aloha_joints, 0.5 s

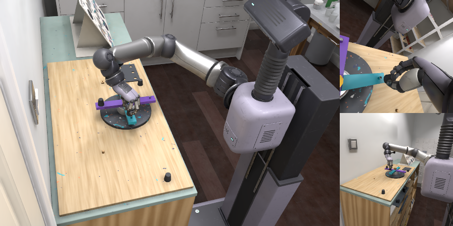R joints 103 56 89 88 -46 -104 -93, 431 -185 119, 1 0 -100, -69 72 0, 13, tips 12 25 104, 19 52 105, 5 50 105, -8 36 46. Torso joints 720. Base. Camera 620 655 898, -28 -69 -67, -95 30 9
[1.793, 0.975, 1.555, 1.529, -0.802, -1.821, -1.631, 0.16, 0.012, 0.025, 0.104, 0.019, 0.052, 0.105, 0.005, 0.050, 0.105, -0.008, 0.036, 0.046, 0.720, 0.000, 0.000, 0.000]

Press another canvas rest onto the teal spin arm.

[1.780, 1.011, 1.541, 1.567, -0.812, -1.822, -1.663, 0.00, 0.012, 0.033, 0.102, 0.019, 0.050, 0.104, 0.005, 0.044, 0.103, -0.009, 0.036, 0.047, 0.720, 0.000, 0.000, 0.000]
